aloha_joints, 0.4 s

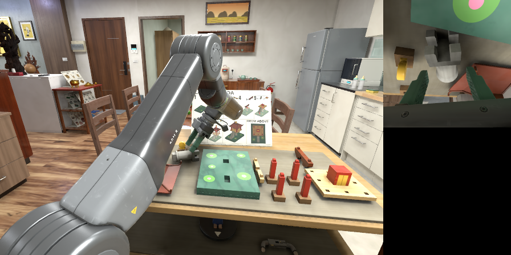R joints 23 62 53 -156 -90 41, 659 -91 937, -20 53 -82, -93 -36 0, 58. Torso joints 473. Base. Camera -97 -183 1299, 93 11 -34, 11 -99 0
[0.403, 1.086, 0.926, -2.719, -1.575, 0.709, 0.53, 0.473, 0.000, 0.000, 0.000]

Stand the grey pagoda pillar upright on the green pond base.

[0.390, 1.096, 0.958, -2.704, -1.542, 0.702, 0.53, 0.473, 0.000, 0.000, 0.000]
